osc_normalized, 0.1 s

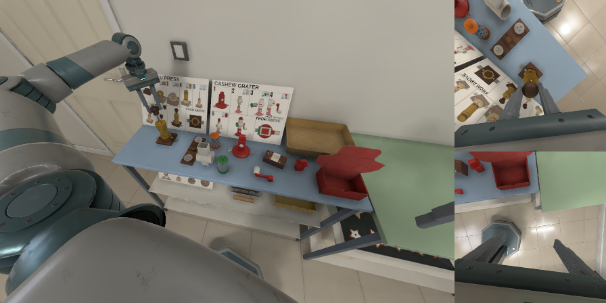R 417 -369 282, 0 0 -100, 0 -100 0, 128. L 506 650 211, 0 0 -100, -93 36 0, 40. Base. Head 29 50. Camera 122 38 641, 56 31 -77, 48 -88 0

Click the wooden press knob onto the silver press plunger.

[0.000, 0.000, 0.000, 0.000, 0.000, 0.000, -1.00, 0.004, 0.002, -0.028, 0.000, 0.000, 0.000, 0.99, 0.000, 0.000, 0.000, 0.000, 0.000]
